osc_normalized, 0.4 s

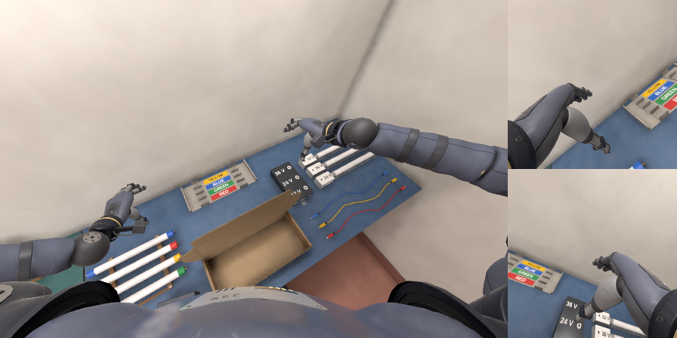R 552 -138 1120, 13 29 -95, 89 40 24, 96, tips 15 -12 123, 21 106 124, 4 106 125, -13 107 122, -28 104 102. L 381 373 1001, 36 -4 -93, -90 -26 -34, 96, tips 15 12 123, 21 -106 124, 4 -106 125, -13 -107 122, -28 -104 102. Base. Head 0 56. Camera 124 0 1593, 56 0 -83, 0 -100 0

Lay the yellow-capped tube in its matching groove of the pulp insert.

[0.000, 0.000, 0.000, 0.000, 0.000, 0.000, -1.00, 0.000, 0.000, 0.000, 0.000, 0.000, 0.000, 0.000, 0.000, 0.000, 0.000, 0.000, 0.000, 0.000, 0.000, 0.000, -0.002, 0.005, -0.005, 0.000, 0.000, 0.000, -1.00, 0.000, 0.000, 0.000, 0.000, 0.000, 0.000, 0.000, 0.000, 0.000, 0.000, 0.000, 0.000, 0.000, 0.000, 0.000, 0.171, 0.016, 0.302, 0.000, 0.000]
